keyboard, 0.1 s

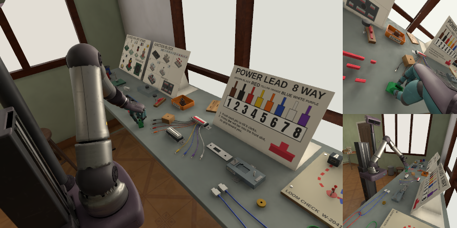R -240 618 940, 0 100 0, 97 0 23, 3, tips 15 32 124, 16 55 126, 7 43 69, -10 40 61, -21 40 55. Base. Camera 650, -7 53 84, 99 12 0

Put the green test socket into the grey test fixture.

> r4 x3
